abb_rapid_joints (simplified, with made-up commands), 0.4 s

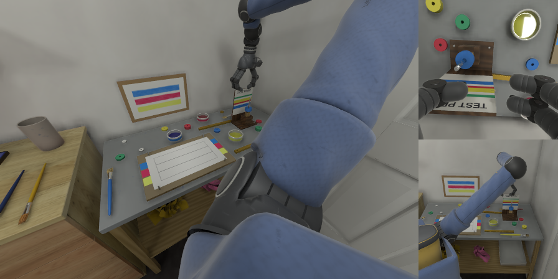R joints 24 139 -45 99 -71 41 21, 282 -895 249, 1 0 -100, 56 83 0, 49, tips 0 -36 159, 15 35 160, -15 35 160. Torso joints 455. Base. Head -63 37. Camera 90 -85 505, 36 -71 -61, -89 -46 0
MoveAbsJ [24.2,139.3,-44.5,99.3,-70.9,41.0,21.1], v10, fine, tool0;
g_MoveTo 48.8;
Set_thumb [0.0,-36.4,158.8];
Set_index [15.2,35.0,160.2];
Set_middle [-15.2,34.9,160.3];
Set_torso [454.8];
Set_base [0.0,0.0,0.0];
Set_head [-62.9,37.0];

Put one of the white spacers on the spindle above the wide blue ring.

MoveAbsJ [22.7,137.9,-35.8,106.4,-71.2,40.0,32.6], v300, fine, tool0;
g_MoveTo 49.3;
Set_thumb [0.0,-36.5,158.8];
Set_index [15.2,35.1,160.1];
Set_middle [-15.2,35.0,160.2];
